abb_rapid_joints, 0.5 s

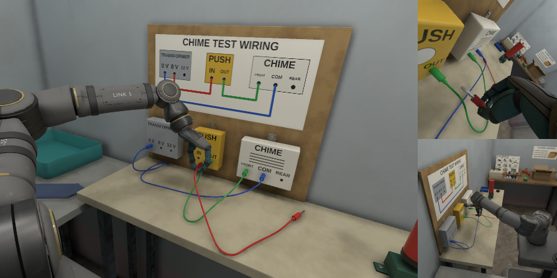R joints -66 69 -98 98 38 75 58, 472 -46 971, 0 2 -100, 0 -100 -2, 8, tips 12 31 104, 18 52 105, 4 50 105. Torso joints 502. Base. Camera -18 -270 1243, 88 35 -33, 40 -91 9
MoveAbsJ [-65.6,68.8,-98.3,98.1,38.0,74.9,57.9], vmax, fine, tool0;
g_MoveTo 7.5;
Set_thumb [12.3,30.9,103.6];
Set_index [18.1,51.8,105.1];
Set_middle [3.7,50.4,104.9];
Set_torso [502.3];
Set_base [0.0,0.0,0.0];

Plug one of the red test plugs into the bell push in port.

MoveAbsJ [-62.2,73.3,-93.3,85.6,40.2,83.6,72.6], vmax, fine, tool0;
g_MoveTo 0.0;
Set_thumb [13.7,41.9,99.6];
Set_index [17.4,43.3,102.2];
Set_middle [4.1,47.7,103.8];
